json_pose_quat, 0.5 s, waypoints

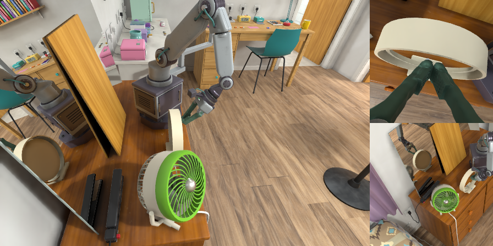R 253 -128 182, -45 -47 -76, -72 69 0, 0. Camera 611 -640 676, -44 64 -63, 80 60 5
{"arm": {"position": [0.253, -0.128, 0.182], "rotation": [0.321, 0.370, -0.861, 0.135], "gripper": 0.000}}

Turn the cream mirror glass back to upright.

{"arm": {"position": [0.271, -0.109, 0.189]}}
